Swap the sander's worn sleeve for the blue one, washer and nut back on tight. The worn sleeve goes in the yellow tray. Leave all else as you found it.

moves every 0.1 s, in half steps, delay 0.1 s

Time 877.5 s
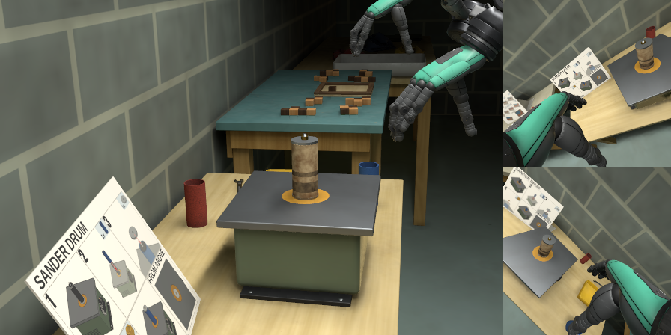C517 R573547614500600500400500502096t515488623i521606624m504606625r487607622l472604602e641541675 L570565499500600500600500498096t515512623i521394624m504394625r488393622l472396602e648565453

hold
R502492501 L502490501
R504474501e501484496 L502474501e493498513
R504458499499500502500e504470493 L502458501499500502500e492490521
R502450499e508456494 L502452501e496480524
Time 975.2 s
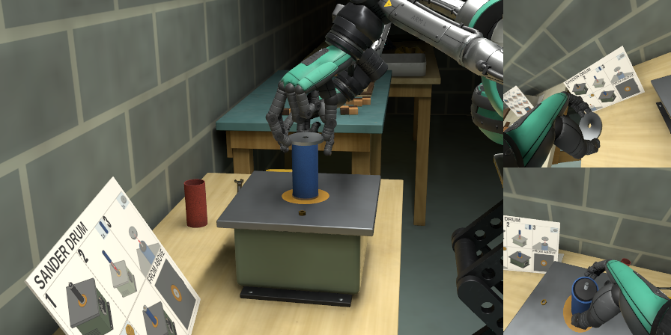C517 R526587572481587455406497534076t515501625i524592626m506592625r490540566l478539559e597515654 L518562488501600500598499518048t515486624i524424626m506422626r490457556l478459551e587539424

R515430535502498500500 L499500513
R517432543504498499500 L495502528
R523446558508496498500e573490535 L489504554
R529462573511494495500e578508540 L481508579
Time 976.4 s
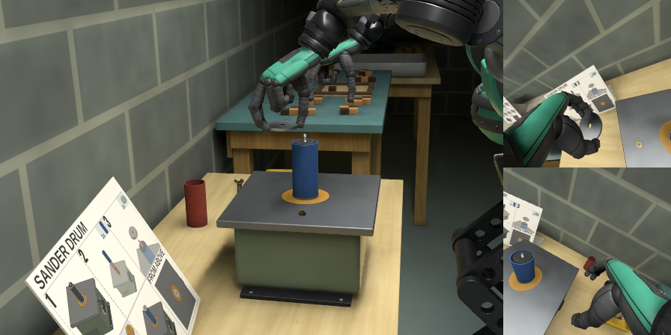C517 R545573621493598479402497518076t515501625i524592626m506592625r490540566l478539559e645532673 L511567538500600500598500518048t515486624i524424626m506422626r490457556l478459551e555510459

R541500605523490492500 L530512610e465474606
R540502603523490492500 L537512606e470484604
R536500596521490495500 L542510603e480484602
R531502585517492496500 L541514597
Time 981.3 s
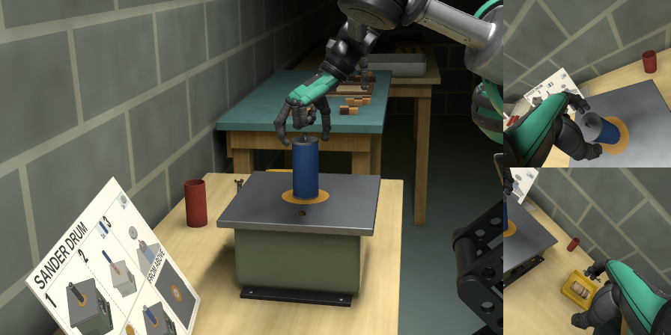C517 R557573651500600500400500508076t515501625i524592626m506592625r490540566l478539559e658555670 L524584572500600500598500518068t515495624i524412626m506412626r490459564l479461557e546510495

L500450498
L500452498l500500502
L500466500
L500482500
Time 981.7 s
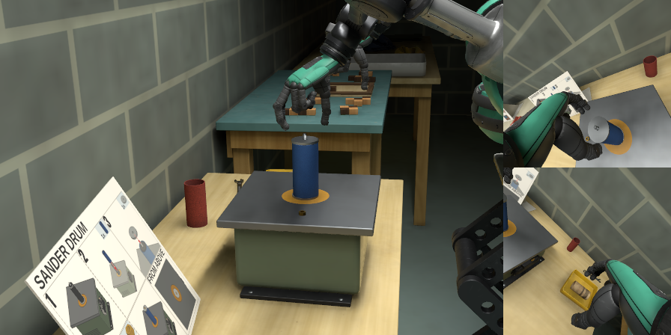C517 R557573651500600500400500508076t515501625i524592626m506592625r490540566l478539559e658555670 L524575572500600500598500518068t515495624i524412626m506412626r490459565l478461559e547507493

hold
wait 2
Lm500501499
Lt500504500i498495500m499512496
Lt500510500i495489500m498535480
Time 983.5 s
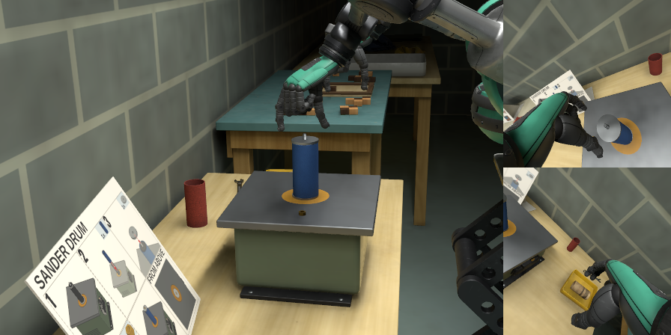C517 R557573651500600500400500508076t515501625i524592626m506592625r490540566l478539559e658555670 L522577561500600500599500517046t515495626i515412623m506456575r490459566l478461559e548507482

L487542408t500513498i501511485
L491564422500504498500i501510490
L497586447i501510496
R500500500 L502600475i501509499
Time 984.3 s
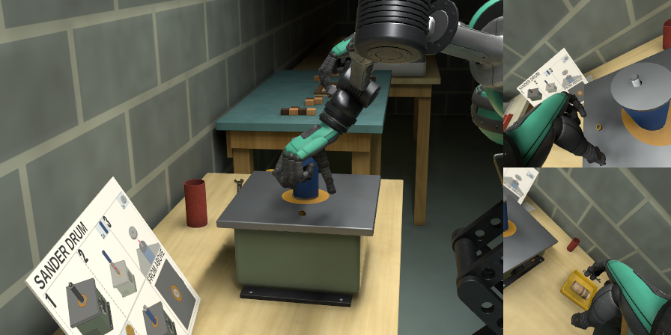C517 R557573651500600500400500508076t515501625i524592626m506592625r490540566l478539559e658554671 L521606545501600500599499514048t515507624i517432607m506456575r490459566l478461559e546520470

L502526500t500496500
Lt500496498m500500501l500500501
Lt500492495
Lt500492494
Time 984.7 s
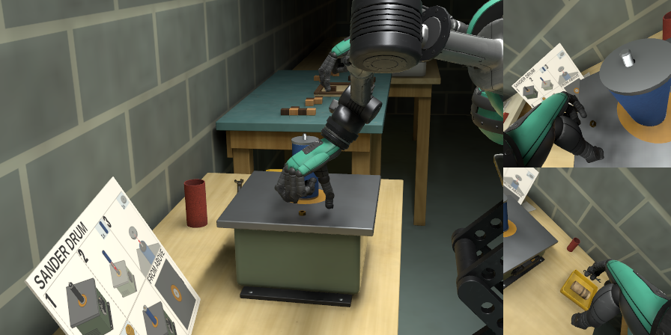C517 R557573651500600500400500508076t515501625i524592626m506592625r490540566l478539559e658554671 L521611544500600500599500513039t515499624i517434608m506457574r490459566l479461559e544523472

Lt500492489
Lt501488485
Lt501488488
Lt501489493
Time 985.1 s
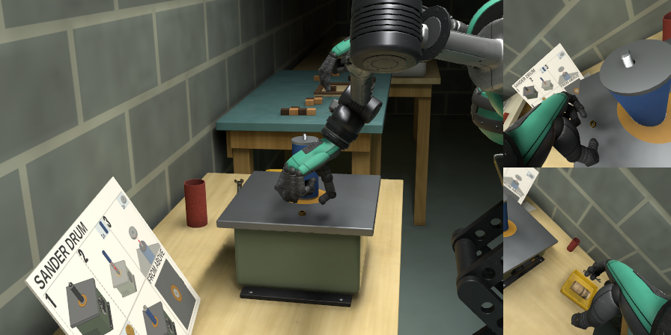C517 R557573651500600500400500508076t515501625i524592626m506592625r490540566l478539559e658554671 L521611544500600500599500513025t516485611i517434608m506457574r490459566l479461560e544523472

Lt501492498
Lt501493499i501504499r500500499
Lt500490497i502513495m500500498r500500497l500500498
Lt502482492i504520489m500500497l501500497
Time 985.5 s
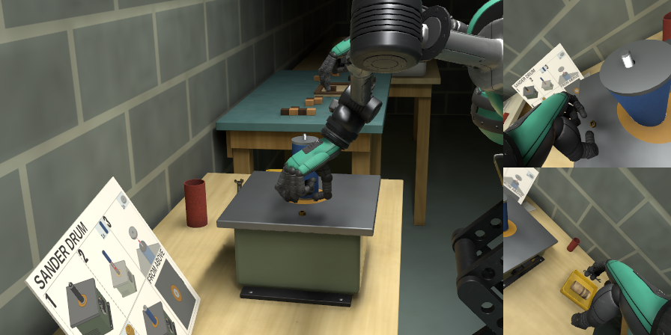C517 R557573651500600500400500508076t515501625i524592626m506592625r490540566l478539559e658554671 L521611544500600500599500513014t517475606i518435607m506457574r490459566l479461560e544523472

L498504499t500500501i499496501m500500501r500500501l501500500
L493512498t500504502r500500502l500500502
L491520498l500500502
L494524500t500503501
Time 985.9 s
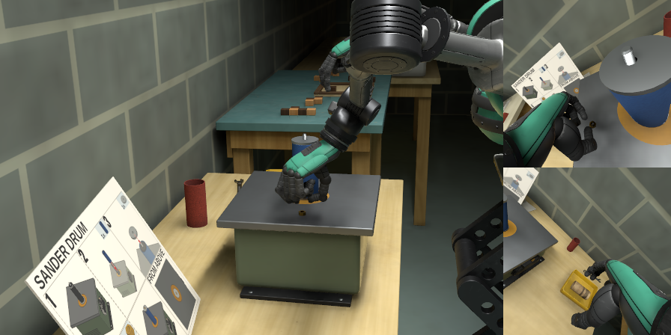C517 R557573651500600500400500508076t515501625i524592626m506592625r490540566l478539559e658554671 L520612544500600500599500514009t517470606i518437607m506457574r490459566l479461559e544523472

L496522499
L498520499
L500516500e496518501
hold
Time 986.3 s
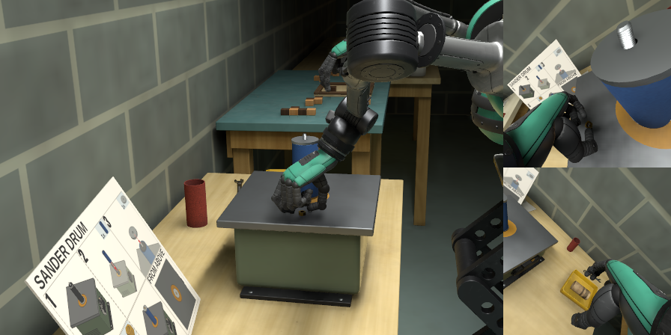C517 R557573651500600500400500508076t515501625i524592626m506592625r490540566l478539559e658554671 L520617544500600500599500513012t518472606i517434607m506457575r490459566l479461560e543526473

hold
hold
Lt500496500i501504500
Lt500495500i501505500
hold
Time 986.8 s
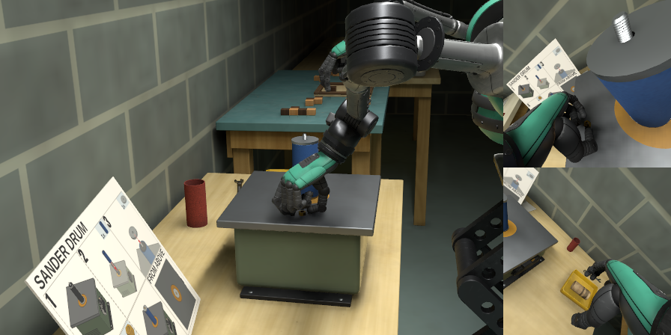C517 R557573651500600500400500508076t515501625i524592626m506592625r490540566l478539559e658554671 L520618544500600500599500514009t518470606i518436608m506457575r490459566l479461560e543528473

Li500505500
Li500505500
Lt500499500i500505500
Lt500498500i500502500
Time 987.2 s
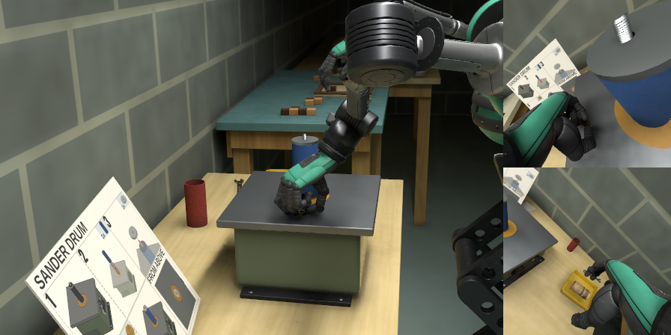C517 R557573651500600500400500508076t515501625i524592626m506592625r490540566l478539559e658554671 L520617544500600500599500514003t518467606i518441608m506457574r490459566l479461560e543528473

Lt500500499i500501499m500500499
Lt501498498i501503498m500500497r500500497l500500497
hold
L500498500t500496499i500504499m500500497r500500497l501500497
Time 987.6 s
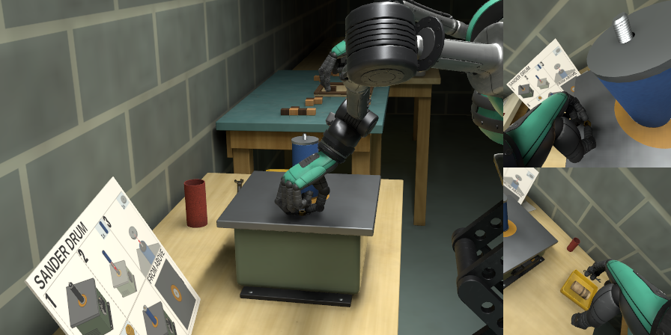C517 R557573651500600500400500508076t515501625i524592626m506592625r490540566l478539559e658554671 L520617544500600500599500514002t518466605i519442608m506457572r490459564l479461557e543528473

L500494500m500500497r500500497l501499498
L500488500i501504498m500500497r500500497l501499498
L500486500m500500497l500500498
L500486500i501504498m500500497r500500497l500500498
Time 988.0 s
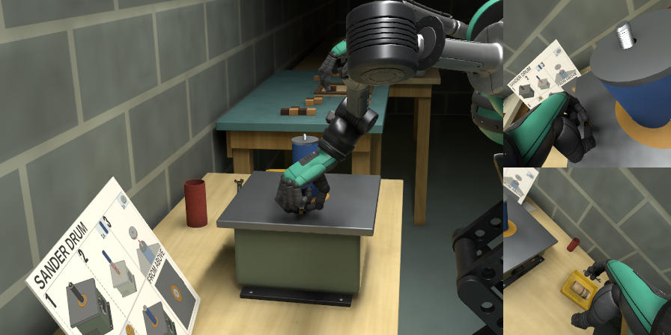C517 R557573651500600500400500508076t515501625i524592626m506592625r490540566l478539559e658554671 L520616544500600500599500514002t518466606i519442608m506457569r490459561l479460555e543527472

L500486500
L500488500m500500497l500499498
Lm500499498r499499499
hold
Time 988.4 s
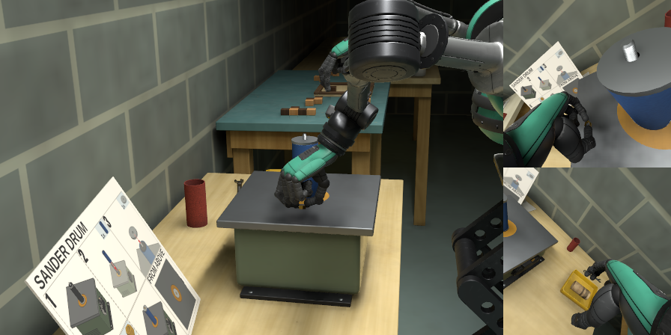C517 R557573651500600500400500508076t515501625i524592626m506592625r490540566l478539559e658554671 L520614544500600500599500514002t517466606i519443608m506457566r490459559l479460553e544526472

hold
L500488500500494500500t501496498r500499499
L500472500500486500500
L500452500500476500500
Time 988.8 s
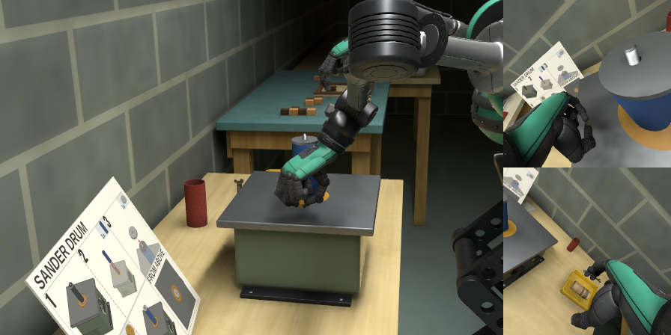C517 R557573651500600500400500508076t515501625i524592626m506592625r490540566l478539559e658554671 L519612544500600500599500516002t518466606i519443608m506456565r490458558l479459552e544526472

L502440500500468500500e504470516
L502432500498462500500e503468520
L500428500498460500500e503470522
L500428500498460500500e503476520
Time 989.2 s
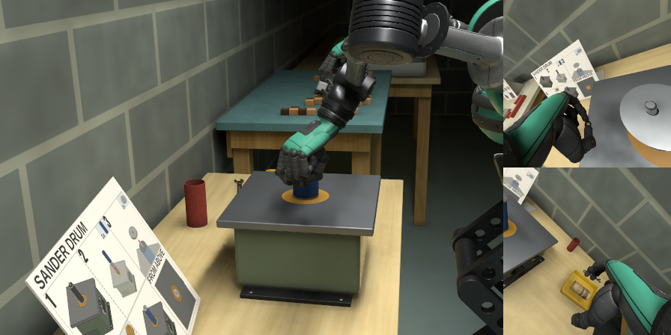C517 R557573651500600500400500508076t515501625i524592626m506592625r490540566l478539559e658554670 L520600544500600500593500538002t518466606i519443608m506456565r490458558l479459552e544521474

L500430502500462500500e505472519
L499434504500462500500
L500440508500462498500
L502450518498462499500
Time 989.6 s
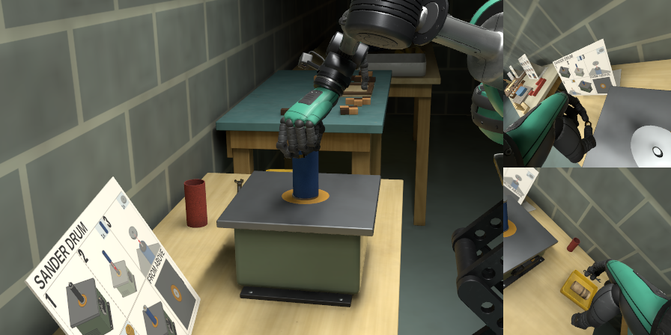C517 R557573651500600500400500508076t515501625i524592626m506592625r490540566l478539559e658554671 L520586545500600501579500561002t518466606i519443608m506456565r490458558l479459552e545516478

L503462530498462500500e501474555
L507476544500462500500e504472573
L509484551500462500500e509470584
L511494561500462500500e511478594
